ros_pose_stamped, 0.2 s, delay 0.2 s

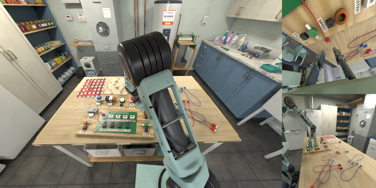R 396 62 103, -11 -56 -82, 98 -17 -1, 36. Base. Camera 3 141 678, 73 5 -68, 6 -100 0
pose: {position: {x: 0.3959, y: 0.0619, z: 0.1033}, orientation: {x: 0.730, y: 0.614, z: -0.233, w: 0.187}}
gripper: {position: 0.0359}
base: {forward: 0.0000, left: 0.0000, turn_left: 0.000}

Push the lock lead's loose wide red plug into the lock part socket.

pose: {position: {x: 0.3954, y: 0.0592, z: 0.0824}, orientation: {x: 0.731, y: 0.612, z: -0.233, w: 0.193}}
base: {forward: -0.0002, left: -0.0002, turn_left: 0.000}
